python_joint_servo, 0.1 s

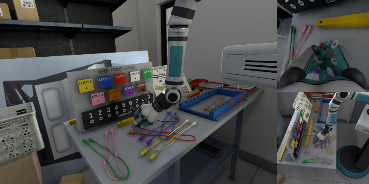R joints -30 67 108 147 45 4, 515 377 32, 37 66 -66, -33 -57 -76, 23, tips 0 16 123, 12 -1 146, -14 -20 77, 12 -15 99, -11 0 145. Torso joints 826. Base. Camera -134 502 386, 94 -23 -27, -25 -97 -7
arm.servo_j([-0.528, 1.164, 1.882, 2.568, 0.777, 0.070])
arm.gripper.move(0.023)
arm.move_thumb(0.000, 0.016, 0.123)
arm.move_index(0.012, -0.001, 0.146)
arm.move_middle(-0.014, -0.020, 0.077)
arm.move_ring(0.012, -0.015, 0.099)
arm.move_little(-0.011, 0.000, 0.145)
torso.move(0.826)
base.move(0.000, 0.000, 0.000)

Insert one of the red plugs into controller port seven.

arm.servo_j([-0.503, 1.044, 1.924, 2.448, 0.676, 0.224])
arm.gripper.move(0.031)
arm.move_thumb(0.000, 0.027, 0.105)
arm.move_index(-0.003, 0.001, 0.136)
arm.move_middle(-0.012, -0.017, 0.093)
arm.move_ring(0.012, -0.017, 0.093)
arm.move_little(0.004, 0.001, 0.135)
base.move(0.000, 0.000, 0.001)
